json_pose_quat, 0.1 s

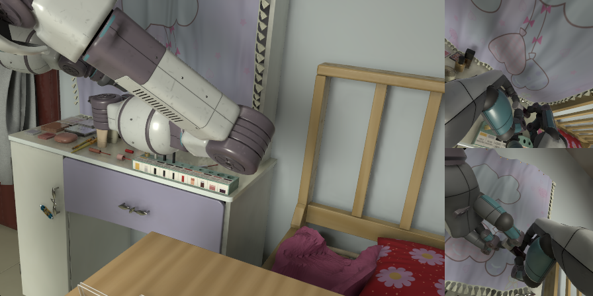R 664 -43 213, 86 6 -51, 51 -28 82, 6, tips 25 39 133, 26 75 136, 9 56 80. L 651 -6 227, 21 -90 -38, -88 -35 33, 6, tips 25 -38 133, 27 -73 135, 9 -55 83. Base. Camera -440 -879 551, 82 46 -33, 51 -86 8
{"right": {"position": [0.664, -0.043, 0.213], "rotation": [0.276, 0.688, 0.532, 0.409], "gripper": 0.006, "thumb": [0.025, 0.039, 0.133], "index": [0.026, 0.075, 0.136], "middle": [0.009, 0.056, 0.080]}, "left": {"position": [0.651, -0.006, 0.227], "rotation": [0.420, 0.735, -0.388, 0.365], "gripper": 0.006, "thumb": [0.025, -0.038, 0.133], "index": [0.027, -0.073, 0.135], "middle": [0.009, -0.055, 0.083]}, "base": [0.000, 0.000, 0.000]}

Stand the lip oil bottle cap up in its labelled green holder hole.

{"right": {"position": [0.663, -0.043, 0.213], "gripper": 0.000, "thumb": [0.026, 0.043, 0.132], "index": [0.028, 0.070, 0.134], "middle": [0.009, 0.055, 0.079]}, "left": {"position": [0.651, -0.005, 0.227], "rotation": [0.356, 0.644, -0.506, 0.449], "gripper": 0.000, "thumb": [0.025, -0.046, 0.130], "index": [0.029, -0.064, 0.131], "middle": [0.009, -0.055, 0.080]}}
